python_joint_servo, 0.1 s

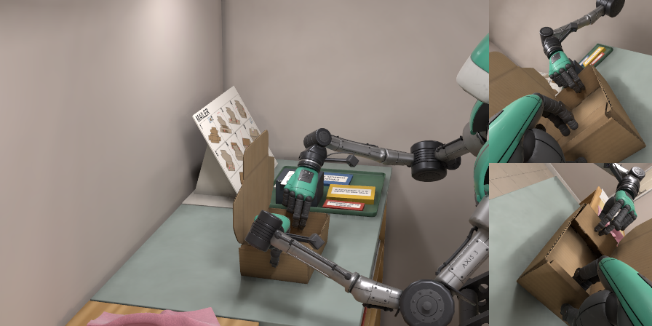R joints 56 36 -38 92 82 -77 -61, 556 -108 43, 19 7 -98, -2 100 7, 3, tips 15 41 121, 23 59 124, 7 59 123, -10 44 56, -22 42 51. L joints 44 27 -14 86 91 -83 -71, 560 121 66, 15 -44 -89, -1 90 -45, 37, tips 15 -19 124, 23 -71 125, 6 -70 125, -10 -41 66, -21 -39 59. Torso joints 177. Base. Camera 232 1517 736, 26 -91 -31, -96 -27 -1
right.servo_j([0.974, 0.629, -0.659, 1.605, 1.436, -1.348, -1.058])
right.gripper.move(0.003)
right.move_thumb(0.015, 0.041, 0.121)
right.move_index(0.023, 0.059, 0.124)
right.move_middle(0.007, 0.059, 0.123)
right.move_ring(-0.010, 0.044, 0.056)
right.move_little(-0.022, 0.042, 0.051)
left.servo_j([0.767, 0.469, -0.246, 1.493, 1.589, -1.451, -1.232])
left.gripper.move(0.037)
left.move_thumb(0.015, -0.019, 0.124)
left.move_index(0.023, -0.071, 0.125)
left.move_middle(0.006, -0.070, 0.125)
left.move_ring(-0.010, -0.041, 0.066)
left.move_little(-0.021, -0.039, 0.059)
torso.move(0.177)
base.move(0.000, 0.000, 0.000)

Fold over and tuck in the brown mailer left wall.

right.servo_j([0.968, 0.624, -0.664, 1.583, 1.440, -1.350, -1.066])
right.gripper.move(0.000)
right.move_thumb(0.019, 0.069, 0.106)
right.move_index(0.021, 0.045, 0.118)
right.move_middle(0.006, 0.047, 0.117)
right.move_ring(-0.010, 0.043, 0.056)
right.move_little(-0.021, 0.041, 0.052)
left.servo_j([0.774, 0.480, -0.261, 1.502, 1.562, -1.452, -1.223])
left.gripper.move(0.021)
left.move_thumb(0.015, -0.024, 0.123)
left.move_index(0.023, -0.068, 0.125)
left.move_middle(0.006, -0.068, 0.124)
left.move_ring(-0.010, -0.041, 0.064)
left.move_little(-0.021, -0.039, 0.058)
